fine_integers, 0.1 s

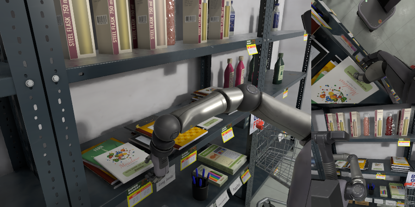R 477 205 40, 85 -3 -53, -53 2 -85, 27, tips 13 20 104, 18 59 105, 3 59 105, -11 60 102. Base. Camera 26 596 459, 68 -65 -32, -70 -71 -5
47723,20548,4025,-15843,16413,-9098,2672,1284,1985,10399,1751,5903,10511,286,5931,10543,-1054,5991,10177,0,0,0

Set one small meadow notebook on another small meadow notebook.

49843,20492,3967,-15859,16398,-9107,2640,1291,1974,10399,1749,5884,10508,289,5938,10540,-1052,5918,10156,6,-5,0
